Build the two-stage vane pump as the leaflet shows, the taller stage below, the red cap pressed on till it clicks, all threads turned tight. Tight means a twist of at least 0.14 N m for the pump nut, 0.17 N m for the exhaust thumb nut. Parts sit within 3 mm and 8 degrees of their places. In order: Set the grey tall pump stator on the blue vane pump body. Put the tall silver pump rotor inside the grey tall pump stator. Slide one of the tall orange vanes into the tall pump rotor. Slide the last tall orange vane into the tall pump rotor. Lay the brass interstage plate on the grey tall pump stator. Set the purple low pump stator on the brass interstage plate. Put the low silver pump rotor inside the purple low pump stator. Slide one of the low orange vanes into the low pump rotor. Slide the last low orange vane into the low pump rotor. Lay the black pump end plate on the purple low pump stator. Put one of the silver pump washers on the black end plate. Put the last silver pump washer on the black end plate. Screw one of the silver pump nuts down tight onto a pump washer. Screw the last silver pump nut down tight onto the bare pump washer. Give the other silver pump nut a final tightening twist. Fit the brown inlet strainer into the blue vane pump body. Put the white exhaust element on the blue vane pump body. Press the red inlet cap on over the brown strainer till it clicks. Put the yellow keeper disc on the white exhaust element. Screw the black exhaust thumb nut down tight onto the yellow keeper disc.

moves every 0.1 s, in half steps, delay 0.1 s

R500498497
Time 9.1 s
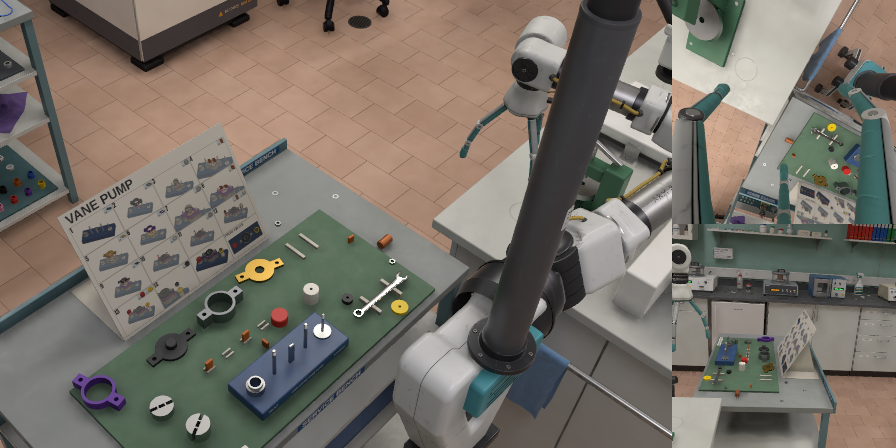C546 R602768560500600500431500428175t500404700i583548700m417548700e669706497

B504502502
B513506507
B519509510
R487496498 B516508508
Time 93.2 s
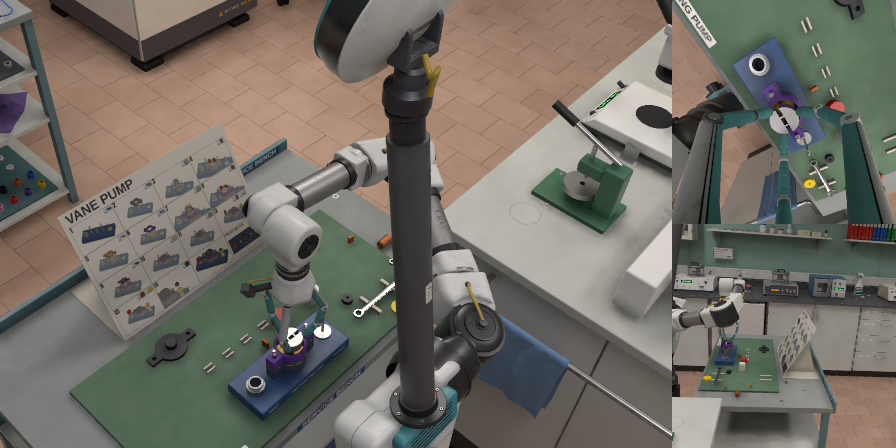C546 R493813477499600502520499598041t500474699i523513700m476514699e546755545

R500506497
R500510497
R500516497
hold
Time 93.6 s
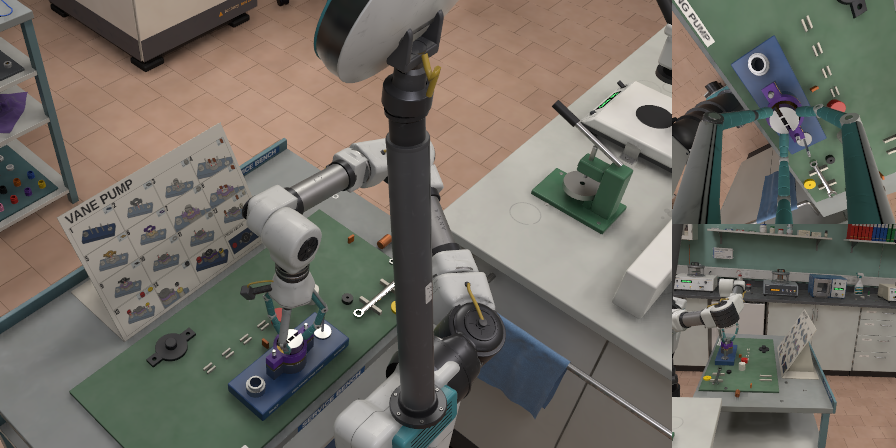C546 R493814477499600502520498598041t500474699i523513700m476514699e546756545

hold
Rt500512497i482491494m519490494
hold
hold
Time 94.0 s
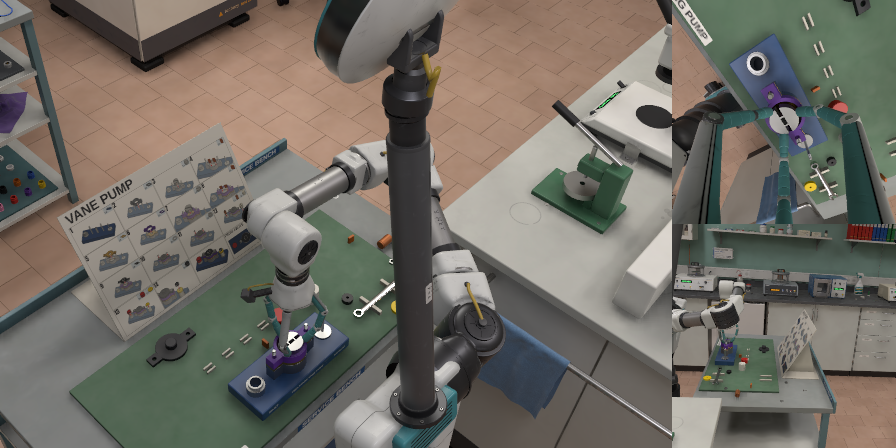C546 R493816477499600502520498598041t500474699i523513699m476514699e546757546

R500500497t500506498i491495497m509495497
Rt500501500i500500501m500500501
Rt500499500i501501500m499501500
Rt500499500i501501500m498501500
R500500497t500498500i501501499m498501500
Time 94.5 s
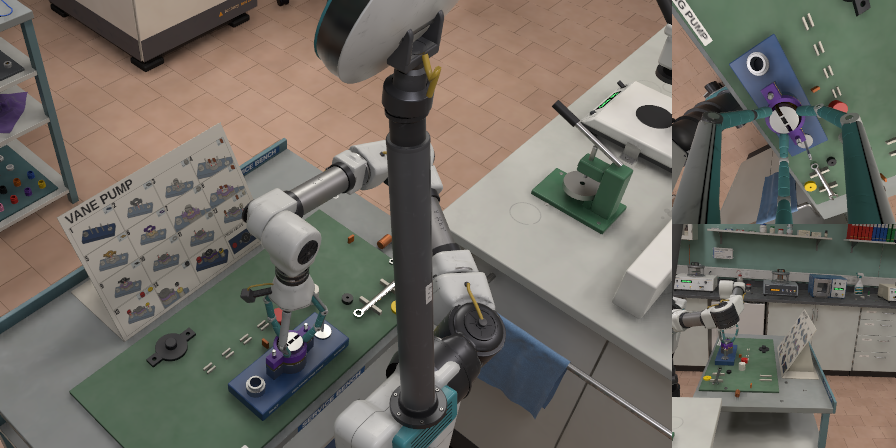C546 R493816477499600502520498598044t500473699i524514700m475514699e546757546

Rt500497500i502501500m497502500
Rt500493500i505503500m494504500
Rt500493500i504502500m494504500
Rm495503501
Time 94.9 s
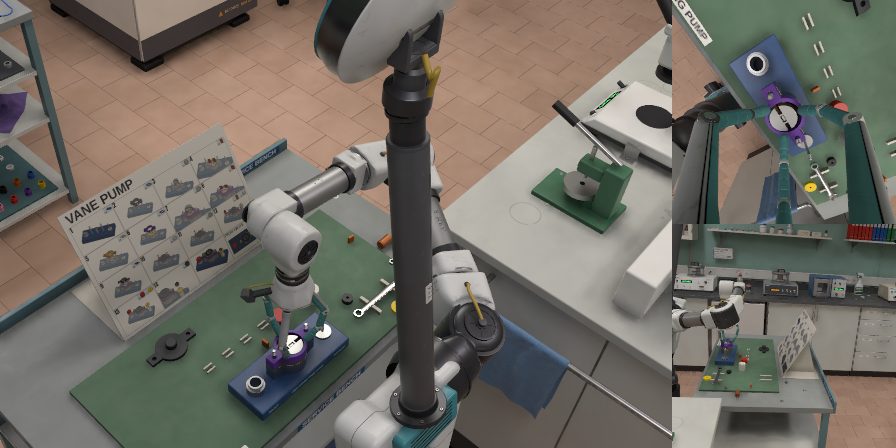C546 R493816477499600502520499598053t500467699i527516700m471517699e546757546

Rt500500501i502501500m500500501
R500486497i502501500m502499500
R500466497t500501500i502501500
R505446509t500505500i495497501m504497500
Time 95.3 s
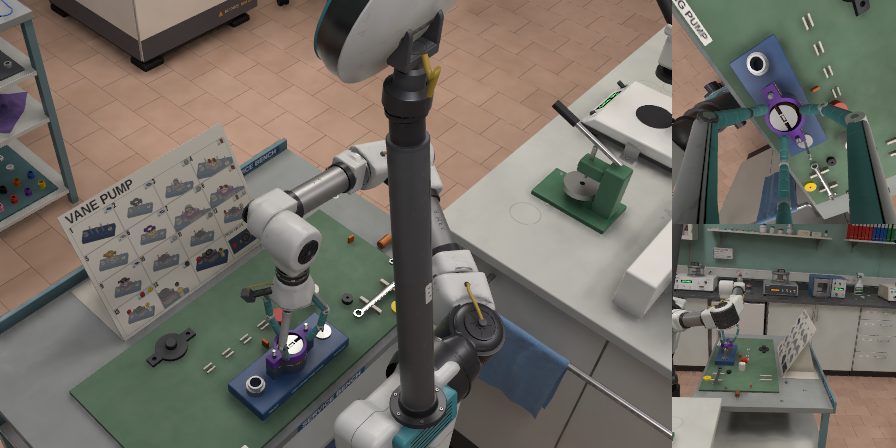C546 R493816477499600502520498598056t500466700i529517699m470518700e546757546

R510436531t500510500i490494500m508495500
R521440561500502500500t500512500i490494500m510494500e572496517
R532456593500504500500t500506500i495497500m509495500e606510525
R541476612499506498500t500505500i496498500m504498500e630508523
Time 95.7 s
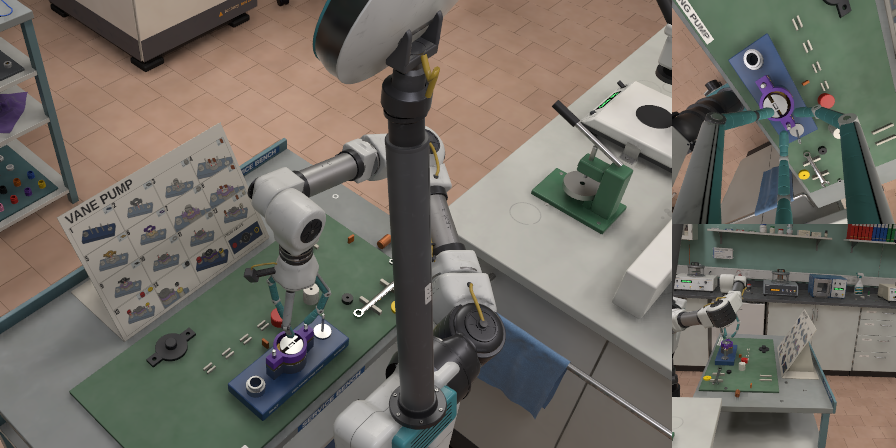C546 R495807483499600502520499598034t500477700i520511700m479512700e551754546

R546496624t500504499i496498499m503498499e638516519
R544512625500506500500t500512497i486492496m512493496
R544526625500506500500t500501500i499500500m501499500
R543532627500506500500t500496501
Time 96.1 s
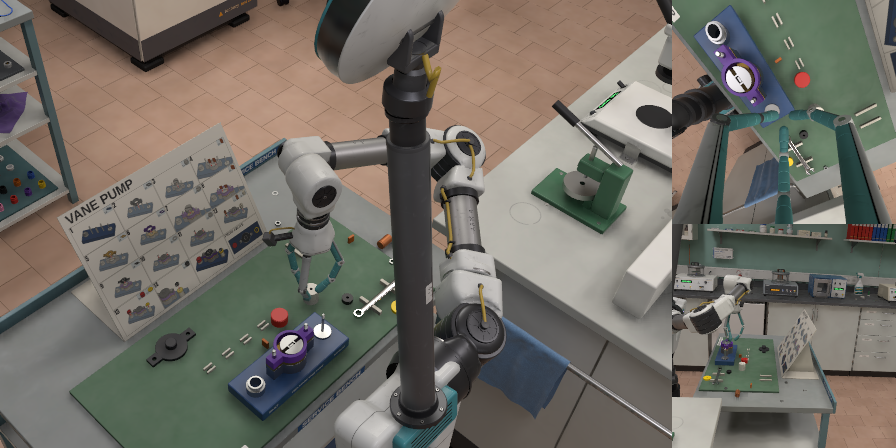C546 R502806503499600500523500597013t500487698i510506697m489507697e571756550

R544536625502506499500
R544538625502506499500i503501501
R544538625502506499500i501500500e592540490
R544536625502506499500
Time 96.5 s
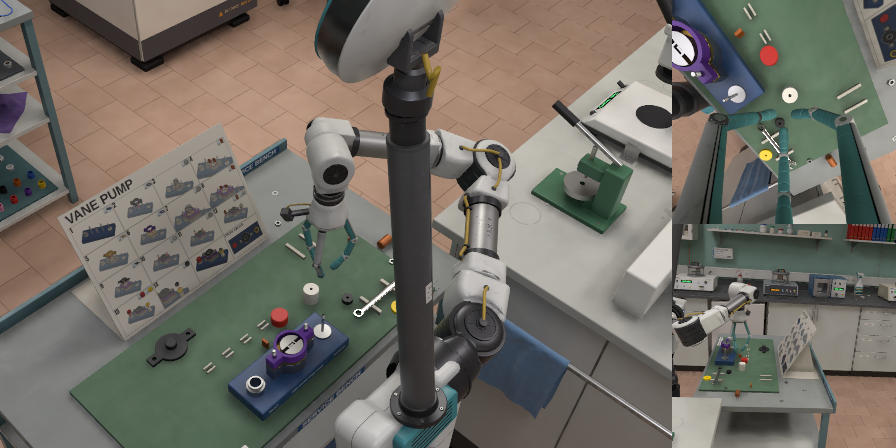C546 R509812524499600500527500596026t500480699i516510700m484509699e588765550

R546536624502506499500
R544538625502506499500
R544540625502506499500
R542542620
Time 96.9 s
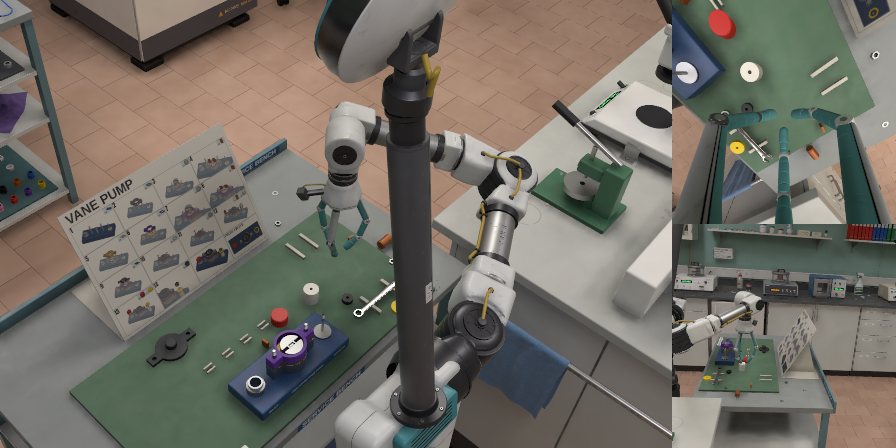C546 R516819545500600500530500595026t500480699i516510699m483509699e600771548

R540544611501504502500
R535542594
R527540572
R516530547
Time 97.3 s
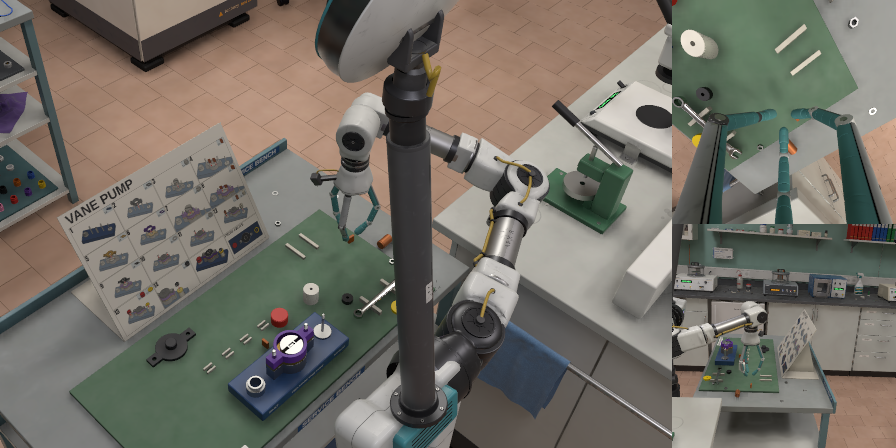C546 R523826563499600499532501595026t500480699i516510699m483509699e607775546

R508518522502500499500
hold
hold
hold
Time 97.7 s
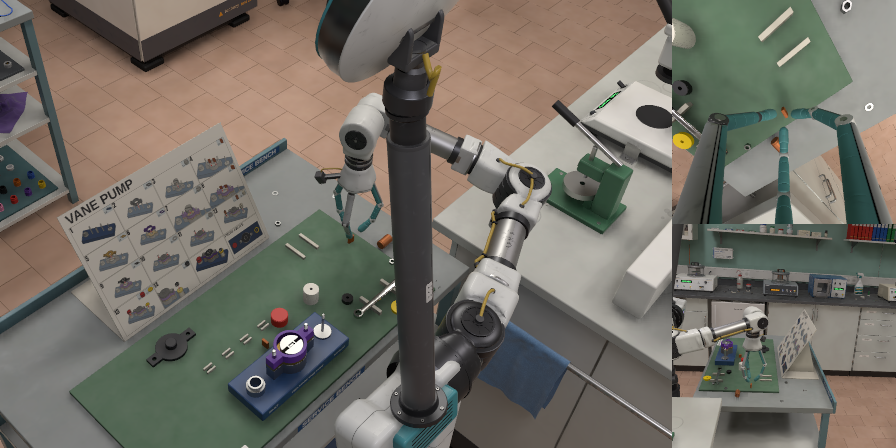C546 R524829567500600500532500595026t500480699i516510699m483509699e608776546

hold
R499512496500502500500
R499524496500504500500e510502497
R502534496
R502532496
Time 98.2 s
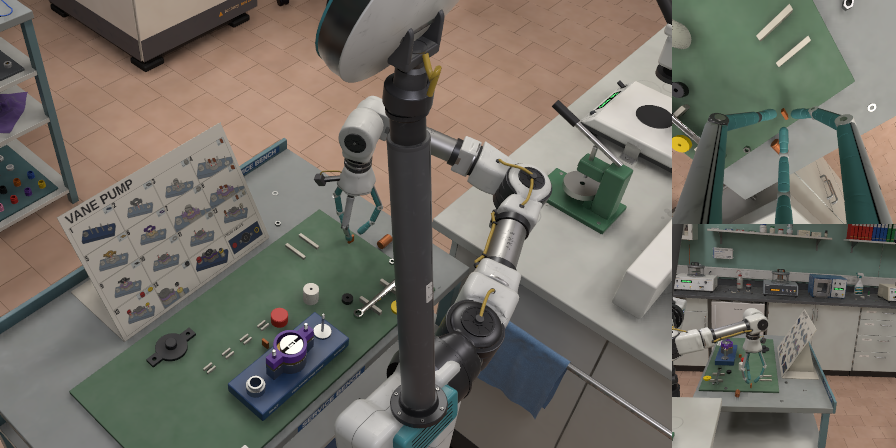C546 R524832567500600500533500594026t500480699i516510699m483509699e609776546

hold
R500510497
hold
Rt500502500i498499500m502499500
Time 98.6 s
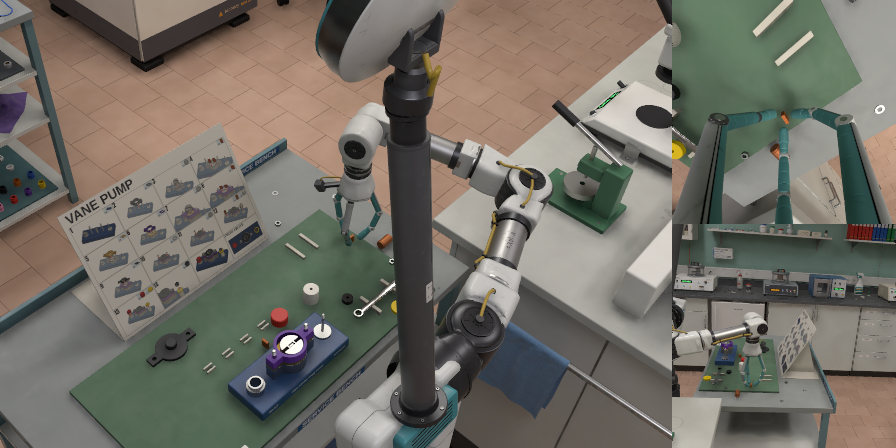C546 R524836567500600500534500594026t500480699i516510699m483509699e610777545

Rt500504500i496498500m504498500
Rt500504500i496498500
Rt500504500i496498500m504498500
Rt500504500i496498500m504498500
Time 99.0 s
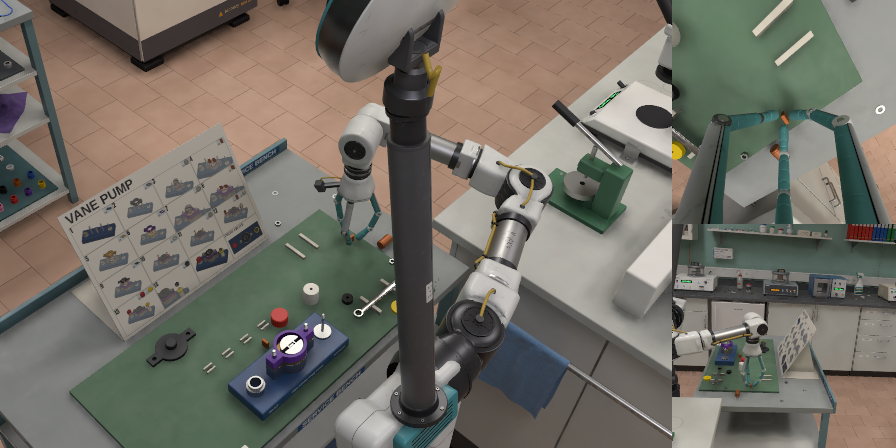C546 R524836567500600500534500594018t500485699i513508699m487507699e610777545

Rt500504500i496497500m504498500
Rt500504500i496497500m504498500
Rt500505500i500499500m504498500
Rt500502499i497498499m502499499
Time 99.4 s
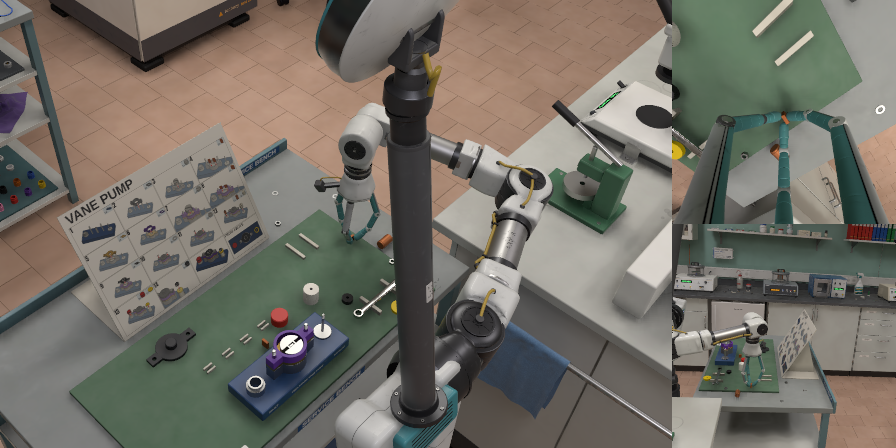C546 R524836567500600500534500594009t500489700i510506700m491505700e610777545

Rt500503498i493496497m505498498
R500494497i493496498m504498498
R500482497t500504500i493496498m505498499
R500468497t500503500
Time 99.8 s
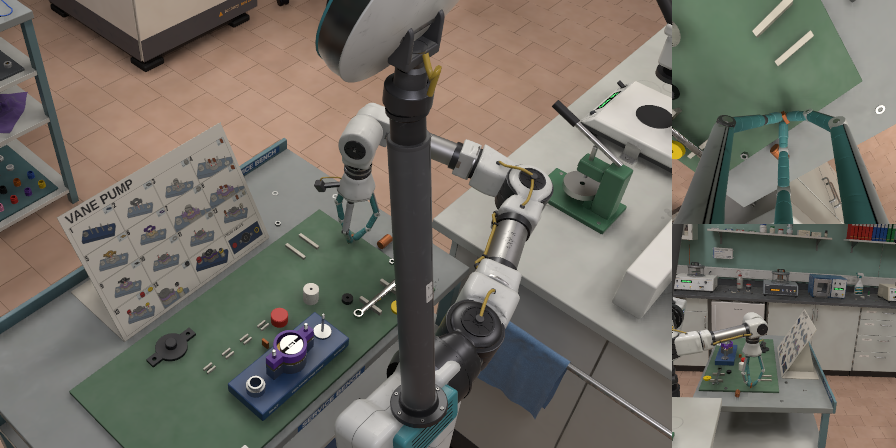C546 R524836567500600500534500594007t500491698i509505700m492503699e610777545

R499458496
R499454496
R500466497
R500480497
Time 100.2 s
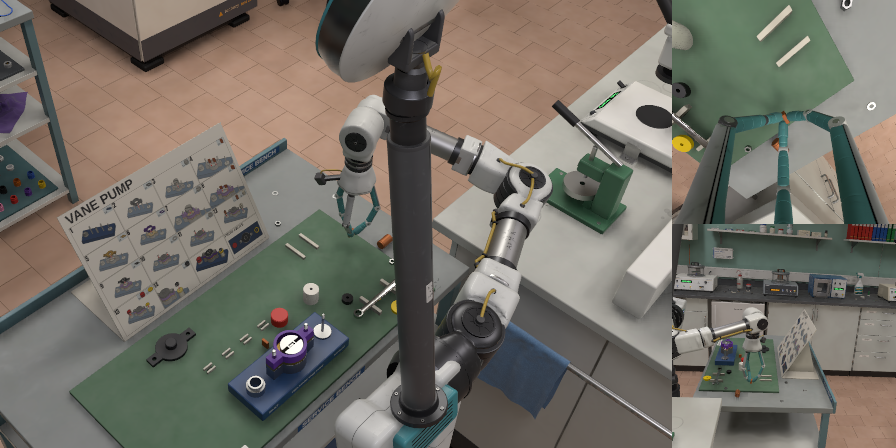C546 R524830567500600500534500594006t500491699i509506700m493503699e609776545

hold
hold
hold
R494482481t500503499i493495498m505500499
R489466462501498502500
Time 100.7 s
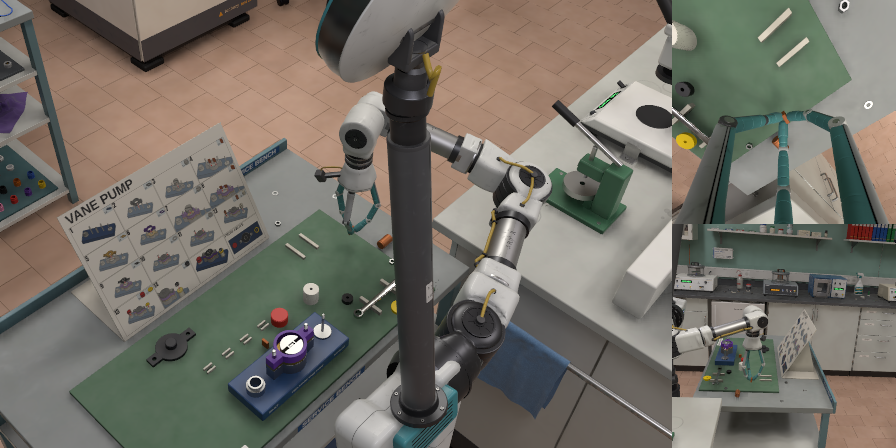C546 R524828567500600500534500594006t500491699i509506700m493503699e608775546

R480454430503496503500
R473448404503494503500
R468450383503494503500
R462452372501492504500e472480508
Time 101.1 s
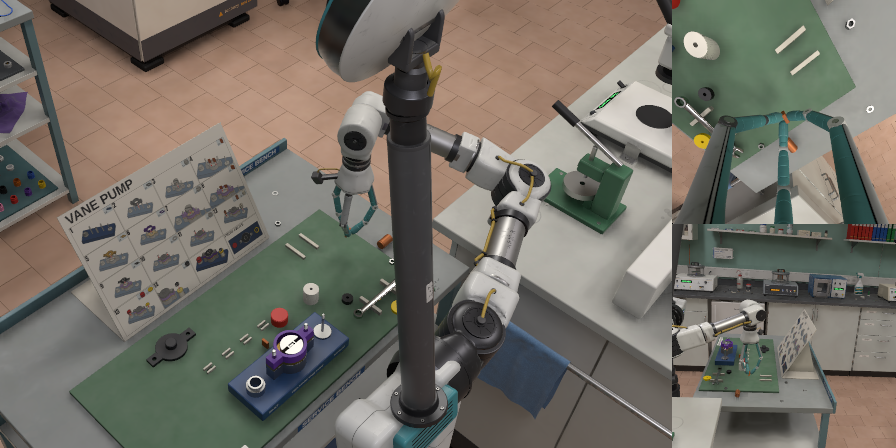C546 R522823559499600501532500595005t500491699i510505700m493503699e607774546

R461456365501492504500e468476509
R461458362501490504500e457474511
R461460362501490504500i493495497m504501498e447472511
R461460362500492506500e442466510
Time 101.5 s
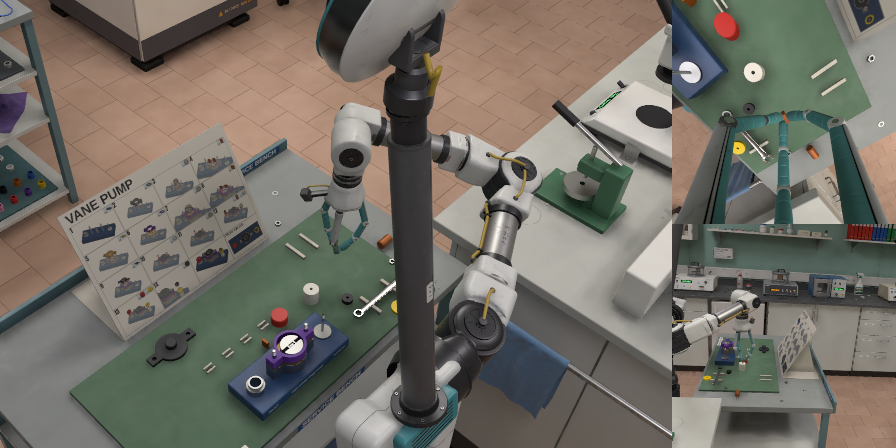C546 R515816538496600502528499596005t500491699i510505700m493503699e601770548

R461460362500492506500i493496497m504499498
R463460361500492506500
R461460362498490504500
R461460362500490506500
